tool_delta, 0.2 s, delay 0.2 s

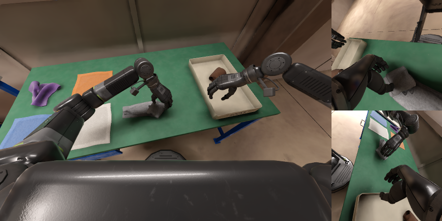R 248 435 312, -1 100 0, -97 -1 23, 40, tips 15 19 125, 21 74 126, 4 74 125, -12 75 121, -28 76 110. L -33 518 320, -15 99 7, -88 -17 44, 50, tips 15 -15 124, 21 -79 125, 4 -79 125, -13 -79 122, -28 -82 109. Base. Head 0 60. Camera 1407, 0 88 48, 100 0 0

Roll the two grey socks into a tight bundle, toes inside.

R500500500500500500501t500500500i500500500m500499500l500500500 L500486539492500501501t500500500i500500500m500500500r500500500l500500500 B500500500
